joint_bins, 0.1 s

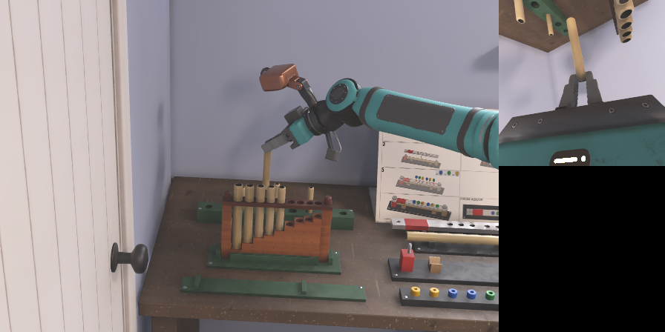R joints 36 5 93 37 39 -49, 764 -396 258, 79 -9 -61, 11 99 0, 15. Camera 376 1211 1008, 23 -87 -44, -96 -28 3

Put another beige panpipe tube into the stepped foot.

128 121 133 127 129 130 0
